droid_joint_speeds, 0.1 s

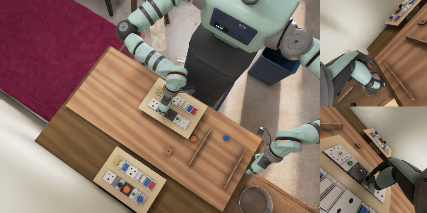R joints 72 41 -66 113 73 -108 117, 495 -57 91, 1 1 -100, 100 0 1, 7, tips 12 25 104, 14 52 105, 6 38 58. L joints 69 93 -63 114 88 -64 65, 513 351 169, 0 0 -100, -100 1 0, 36, tips 13 -6 104, 13 -73 105, 5 -37 63. Torso joints 253. Base. Camera 708 57 1107, -20 -13 -97, -55 83 0

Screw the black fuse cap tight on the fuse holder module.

[0.00, 0.00, 0.00, 0.00, 0.00, 0.00, 0.00, 1.00, -0.024, -0.136, 0.039, -0.034, 0.141, 0.041, 0.000, 0.000, 0.000, 0.00, 0.00, 0.00, 0.00, 0.00, 0.00, 0.00, 0.55, 0.000, 0.000, 0.000, 0.000, 0.000, 0.000, 0.000, 0.000, 0.000, 0.000, 0.000, 0.000, 0.00]
